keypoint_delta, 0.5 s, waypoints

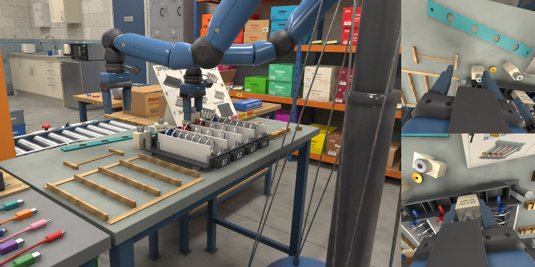R -27 275 1234, 0 100 1, 64 0 77, 49. L -278 228 1118, 1 100 0, 64 0 77, 68. Base. Camera 1219, 0 27 96, 100 -1 0

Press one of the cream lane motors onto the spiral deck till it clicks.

R500510500506499508493499493 L500500500501500500501499500 B500500500
